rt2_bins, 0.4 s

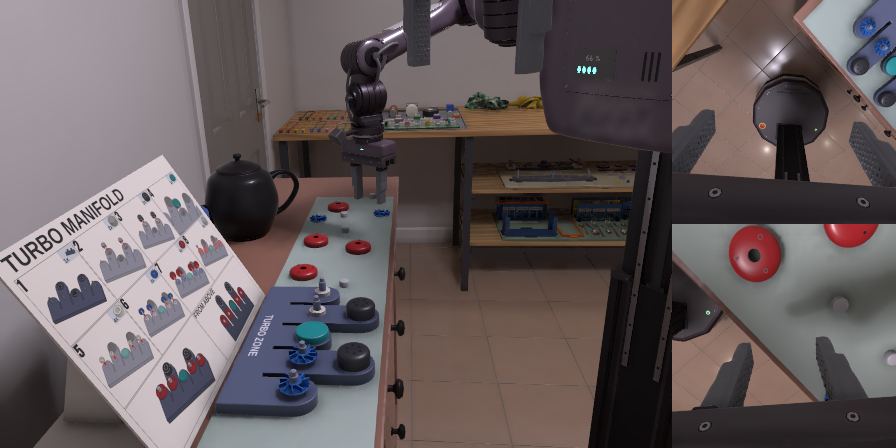R 174 -502 100, 0 0 -100, 25 -97 0, 51. L 505 86 436, 0 0 -100, 0 -100 0, 110. Camera 861 425 475, -51 -79 -35, -83 56 -5

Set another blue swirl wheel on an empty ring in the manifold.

0 72 77 123 128 128 128 137 128 128 128 128 128 128 0
